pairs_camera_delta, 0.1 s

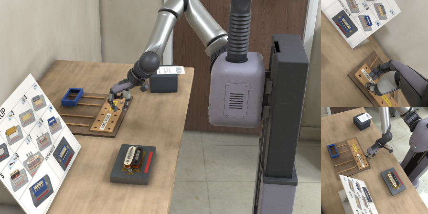R -142 3 1855, -4 88 48, -99 -10 9, 15, tips 13 26 104, 20 53 105, 5 53 105, -9 34 55. Base. Camera 1809, 1 -89 -46

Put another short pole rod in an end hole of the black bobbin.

position x=-8 y=-34 z=+64 rotation rx=-0.7 ry=+0.8 rz=-0.4 grip=-1 thumb thumb_x=+0 thumb_y=+0 thumb_z=+0 index index_x=+0 index_y=+1 index_z=+0 middle middle_x=+0 middle_y=+0 middle_z=+0 ring ring_x=+0 ring_y=+0 ring_z=+0
